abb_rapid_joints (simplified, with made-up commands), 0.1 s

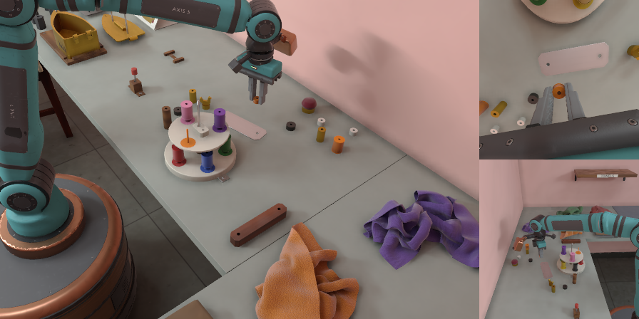R joints 28 8 96 0 75 -48, 663 -313 105, 1 0 -100, -34 94 0, 19. Base. Camera 28 -1089 817, 44 58 -69, 82 -58 3
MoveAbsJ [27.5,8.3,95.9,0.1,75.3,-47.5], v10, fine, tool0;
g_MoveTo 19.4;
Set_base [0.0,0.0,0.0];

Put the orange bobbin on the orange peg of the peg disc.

MoveAbsJ [31.0,3.1,97.2,0.0,79.5,-41.0], v400, fine, tool0;
g_MoveTo 0.2;
Set_base [0.0,-0.1,0.0];
